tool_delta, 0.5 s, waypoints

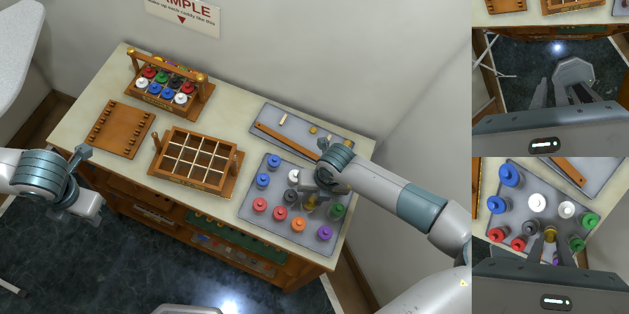R 251 1015 349, 0 100 0, 100 0 -7, 30. L -301 839 238, 0 100 0, 96 0 -29, 17. Base. Camera 1087, 3 90 43, 100 -3 0

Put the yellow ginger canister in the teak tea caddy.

R500500500500500500470 L500500500 B500500500
